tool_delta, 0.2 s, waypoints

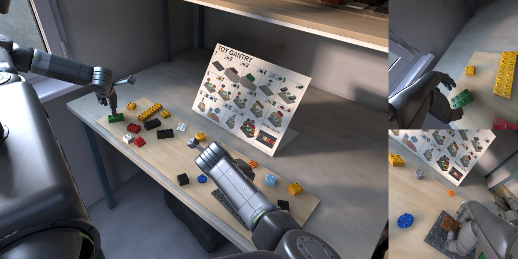R 118 661 538, 0 100 0, 77 0 64, 15, tips 17 25 107, 17 67 108, 6 44 66, -10 42 59, -22 41 53. L -328 647 920, 0 100 0, 30 0 -95, 53, tips 15 -13 124, 24 -81 125, 6 -81 125, -10 -40 66, -22 -39 60. Base. Camera 705, 0 63 78, 100 0 0

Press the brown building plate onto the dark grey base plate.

R459492519500500505496t500502499i500496499m500500500r500499501l500500500 L500500500t500500500i500500501m500500500r500501500l501501500 B500500500
